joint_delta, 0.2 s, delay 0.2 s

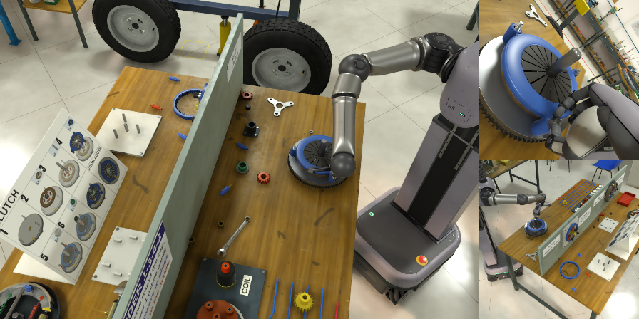R joints 95 23 58 76 109 102 9, 458 -144 79, -4 -3 -100, -77 -64 5, 3, tips 11 27 91, 16 47 93, 5 37 54, -8 36 48. Torso joints 798. Base. Camera 1230 388 1244, -37 -51 -78, -80 60 0

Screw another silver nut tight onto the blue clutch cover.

R491499507485514504524497t507518488i504483487m500500499r500500500 B500500500
